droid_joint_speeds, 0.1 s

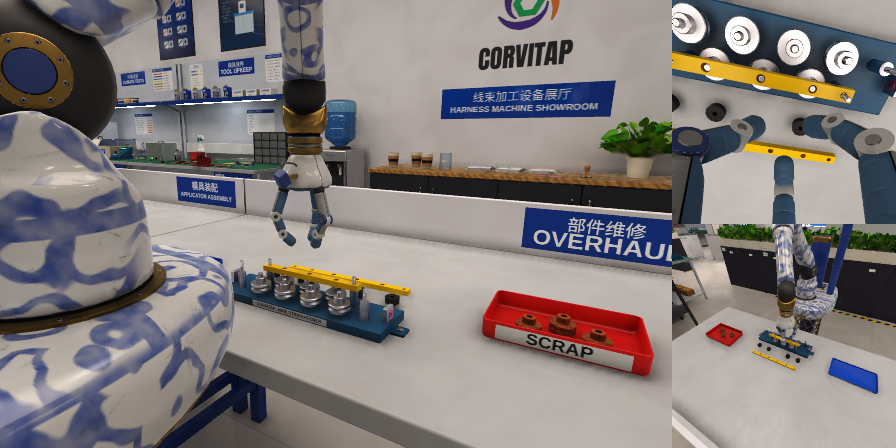R joints 23 36 36 115 -32 40 -39, 475 43 927, 0 0 -100, 32 95 0, 36, tips 0 -26 146, 23 13 147, -23 13 147. Torso joints 590. Base. Camera -94 -361 1111, 84 50 -22, 52 -86 0

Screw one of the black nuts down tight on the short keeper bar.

[0.13, 0.41, 0.40, -0.29, -0.45, 0.27, -1.69, 0.75, 0.000, 0.000, 0.000, 0.000, 0.000, 0.000, 0.000, 0.000, 0.000, 0.000, 0.000, 0.000, 0.00]
